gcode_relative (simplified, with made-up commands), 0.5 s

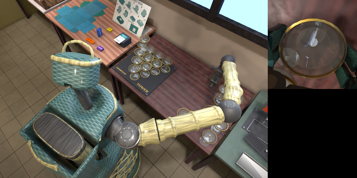R 902 -464 99, 0 1 -100, 99 -10 0, 90. Base. Camera -116 -419 1279, 42 33 -85, 57 -82 -3

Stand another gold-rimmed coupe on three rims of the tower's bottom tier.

G91 G1 X-2.0 Y18.4 Z59.5 A0.1 B0.0 C-0.5 S80.4
